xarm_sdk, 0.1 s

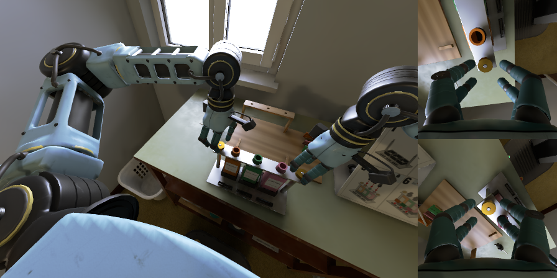R 392 -121 171, 0 0 -100, -78 62 0, 40, tips 19 -27 131, 19 29 131, -19 28 131, -19 -27 131. L 379 129 172, 0 0 -100, -98 21 0, 39, tips 18 28 131, 19 -28 131, -19 -28 131, -19 28 131. Base. Camera 122 34 508, 57 28 -77, 44 -90 0
right.set_servo_cartesian([391.6, -120.8, 171.0, 179.8, 0.2, -128.4])
right.set_gripper_position(302)
right.move_thumb(18.6, -27.2, 131.1)
right.move_index(18.6, 28.6, 131.1)
right.move_middle(-18.6, 27.6, 131.2)
right.move_ring(-18.6, -27.3, 130.7)
left.set_servo_cartesian([378.6, 129.4, 172.2, -179.8, -0.1, -101.8])
left.set_gripper_position(299)
left.move_thumb(18.5, 27.8, 131.1)
left.move_index(18.6, -27.8, 131.1)
left.move_middle(-18.6, -28.1, 131.0)
left.move_ring(-18.6, 27.7, 131.3)
base.move(0.0, 0.0, 0.0)

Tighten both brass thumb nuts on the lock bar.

right.set_servo_cartesian([392.5, -123.0, 171.2, 179.7, 0.1, -94.4])
right.set_gripper_position(295)
right.move_thumb(18.4, -27.7, 130.9)
right.move_index(18.6, 27.1, 130.7)
right.move_middle(-18.6, 27.5, 130.8)
right.move_ring(-18.6, -27.7, 130.9)
left.set_servo_cartesian([374.8, 137.2, 172.1, -179.8, -0.1, -74.1])
left.set_gripper_position(292)
left.move_thumb(18.4, 27.6, 131.2)
left.move_index(18.6, -27.6, 131.3)
left.move_middle(-18.6, -27.9, 131.2)
left.move_ring(-18.6, 27.6, 131.4)
base.move(0.0, 0.1, 0.0)
